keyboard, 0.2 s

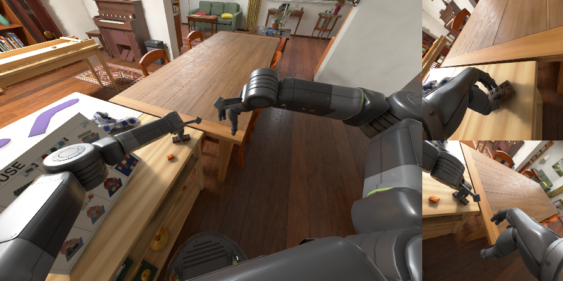R 68 366 401, 0 100 0, -39 0 92, 76, tips 15 2 125, 24 93 126, 6 92 125, -10 40 66, -22 39 60. L -158 566 518, 0 100 0, 28 0 -96, 27, tips 15 -25 124, 24 -66 125, 6 -66 125, -10 -40 65, -21 -39 58. Base. Head -13 46. Camera 589, 1 75 66, 100 -1 0

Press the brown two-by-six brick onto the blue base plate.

R> x1 L> r1 x16 thumb 2 -11 -6 index -1 7 -3 middle 0 6 -4 ring 0 0 -2 little 1 0 -1
